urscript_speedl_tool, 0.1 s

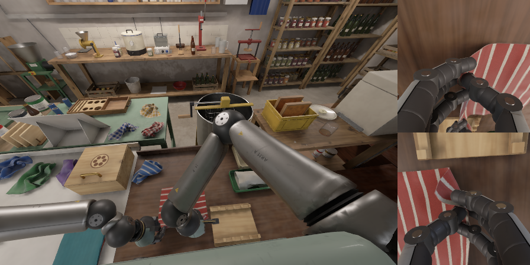R -3 717 114, 14 98 13, 11 11 -99, 0, tips 0 -6 145, 23 -5 144, 0 10 150, -23 -6 144. L -175 713 88, 24 96 12, -11 -10 99, 0, tips 0 6 145, 23 5 144, 0 -10 150, -23 3 145. Base. Camera 779, 0 73 69, 100 0 0

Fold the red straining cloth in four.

speedl(in_tool([-0.009, -0.050, -0.035, -0.29, -0.09, -0.12]), a=5) # right
rq_move(255) # right
set_thumb([0.000, 0.000, 0.000]) # right
set_index([0.000, 0.000, 0.000]) # right
set_middle([0.000, 0.000, 0.000]) # right
set_ring([0.000, 0.000, 0.000]) # right
speedl(in_tool([0.003, 0.059, -0.048, 0.28, -0.01, -0.13]), a=5) # left
rq_move(255) # left
set_thumb([0.000, 0.000, 0.000]) # left
set_index([0.000, 0.000, 0.000]) # left
set_middle([0.000, 0.000, 0.000]) # left
set_ring([0.000, 0.000, 0.000]) # left
set_base([0.000, 0.000, 0.00])
